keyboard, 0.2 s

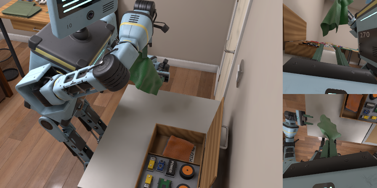R 3 660 950, -1 100 1, 10 1 -99, 3. L 63 943 1094, -27 -31 -91, -96 0 28, 40. Base. Camera 1096, -1 69 73, 100 2 0

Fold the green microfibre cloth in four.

R> f1 q5 x3 L> a1 s2 k1
